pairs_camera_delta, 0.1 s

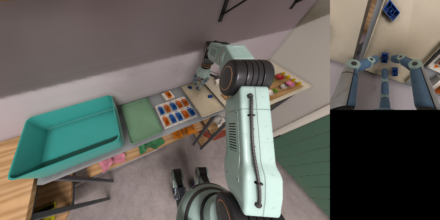R 244 -177 786, 0 57 82, -95 26 -18, 32, tips 0 -24 147, 21 12 147, -21 12 146. Camera 592, 0 -56 -83

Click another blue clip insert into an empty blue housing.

position x=+0 y=+1 z=+2 rotation rx=+0.0 ry=+1.0 rz=+1.5 grip=+1 thumb thumb_x=+0 thumb_y=+0 thumb_z=+0 index index_x=+0 index_y=+0 index_z=+0 middle middle_x=+0 middle_y=+0 middle_z=+0
